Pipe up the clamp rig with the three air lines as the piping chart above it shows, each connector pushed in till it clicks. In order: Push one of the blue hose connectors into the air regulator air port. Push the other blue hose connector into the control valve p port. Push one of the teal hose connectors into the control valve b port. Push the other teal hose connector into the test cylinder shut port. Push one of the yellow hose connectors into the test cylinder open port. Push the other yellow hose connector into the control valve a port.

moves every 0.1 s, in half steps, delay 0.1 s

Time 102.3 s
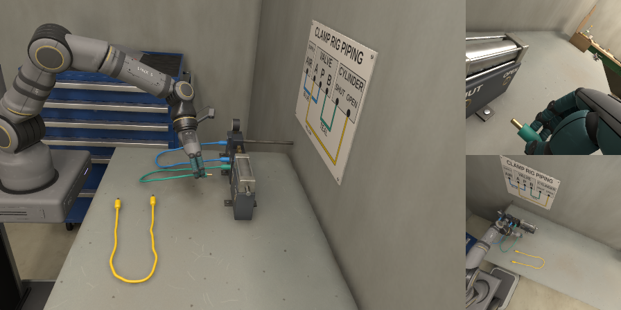C529 R486620447522598497515494401009t513527604i520550605m505548605e401546450

R520522504t502513496i498492497
hold
R503504499
hold
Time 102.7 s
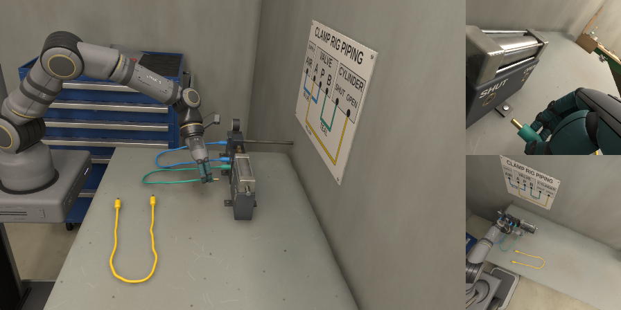C529 R490624449522598498517494402009t513527604i520550605m505548605e406550450

hold
R513500500
R527498501
R540498501499500502500
R544498503
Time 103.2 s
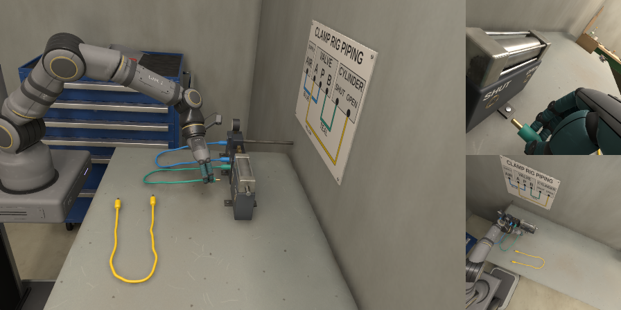C529 R492625450522598498517494402009t513527604i520550605m505548605e407551450

R539500503501500503500
R529500502
R520498501e516518495
R513498500
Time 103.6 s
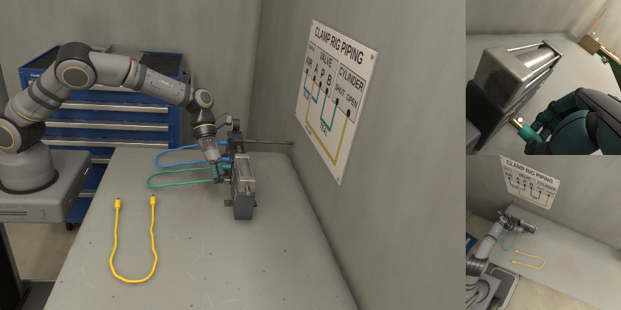C529 R499625450520598498517494402009t513527604i520550605m505548605e412556451

hold
hold
hold
hold
